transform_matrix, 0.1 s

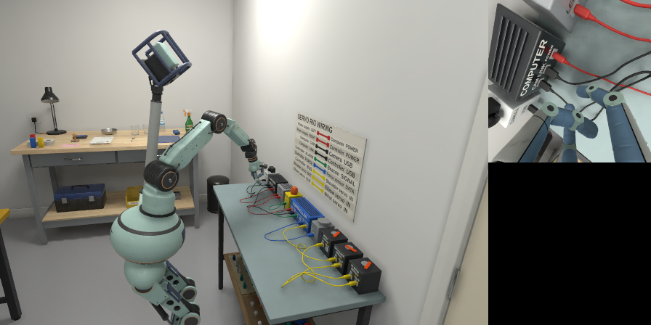R 561 348 83, 35 0 -94, -94 0 -35, 31, tips 0 28 102, 18 10 146, -19 10 147. Base. Camera -6 -1339 795, 25 92 -32, 97 -25 3
matrix: -0.003 -0.936 0.353 0.561 -1.000 0.003 0.001 0.348 -0.002 -0.353 -0.936 0.083; gripper: 0.031; thumb: 0.000 0.028 0.102; index: 0.018 0.010 0.146; middle: -0.019 0.010 0.147
base: 0.000 0.000 0.000

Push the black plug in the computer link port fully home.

matrix: -0.008 -0.940 0.340 0.511 -1.000 0.003 -0.015 0.348 0.013 -0.340 -0.940 0.102; thumb: 0.000 0.029 0.102; middle: -0.019 0.010 0.146
